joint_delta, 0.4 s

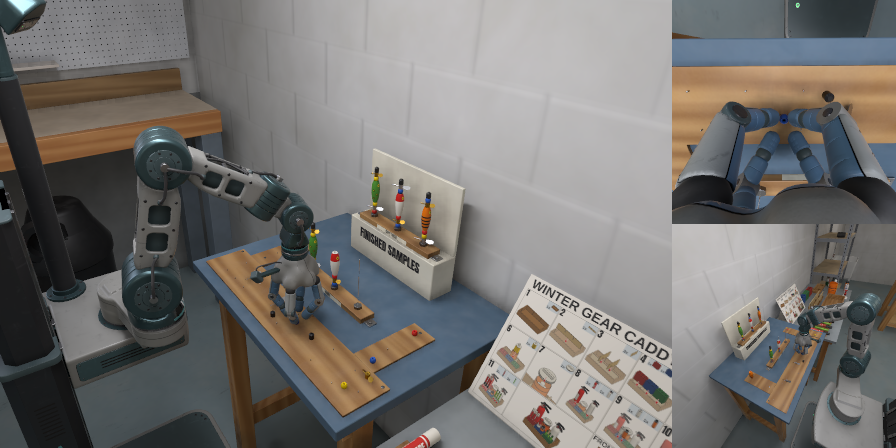R joints 83 -70 5 125 0 50 -59, 373 -233 42, 0 0 -100, 70 71 0, 22, tips 0 -21 158, 20 0 158, 0 20 158, -21 0 158. Torso joints 550. Base. Camera -91 -1057 784, 50 72 -47, 82 -57 1

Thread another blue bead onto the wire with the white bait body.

R499501524518502456496489t500506500i495500500m500495500r505500500
